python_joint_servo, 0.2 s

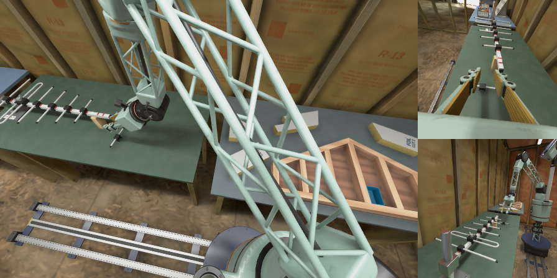R joints -49 50 121 140 48 6, 477 766 144, 8 82 -57, 100 -9 1, 42. Torso joints 163. Base. Camera 49 223 799, 54 10 -84, 18 -98 0
arm.servo_j([-0.862, 0.871, 2.111, 2.452, 0.836, 0.112])
arm.gripper.move(0.042)
torso.move(0.163)
base.move(0.000, 0.000, 0.000)

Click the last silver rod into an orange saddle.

arm.servo_j([-0.862, 0.932, 2.133, 2.499, 0.899, 0.056])
